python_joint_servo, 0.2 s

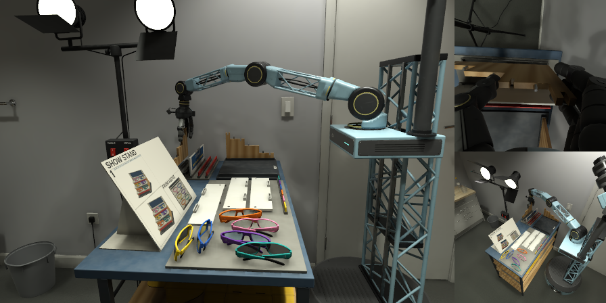R joints 22 69 -5 34 7 73 66, 951 -371 184, 9 -1 -100, -2 -100 1, 109, tips 0 -65 176, 30 50 178, 0 67 177, -30 51 178. Torso joints 553. Base. Camera 527 1260 452, 10 -97 -22, -99 -9 -3
arm.servo_j([0.377, 1.197, -0.092, 0.587, 0.118, 1.272, 1.150])
arm.gripper.move(0.109)
arm.move_thumb(0.000, -0.065, 0.176)
arm.move_index(0.030, 0.050, 0.178)
arm.move_middle(0.000, 0.067, 0.177)
arm.move_ring(-0.030, 0.051, 0.178)
torso.move(0.553)
base.move(0.000, 0.000, 0.000)

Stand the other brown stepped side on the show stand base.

arm.servo_j([0.380, 1.184, -0.088, 0.576, 0.120, 1.302, 1.142])
arm.gripper.move(0.093)
arm.move_thumb(0.000, -0.052, 0.177)
arm.move_index(0.030, 0.048, 0.178)
arm.move_middle(0.000, 0.049, 0.178)
arm.move_ring(-0.030, 0.049, 0.178)
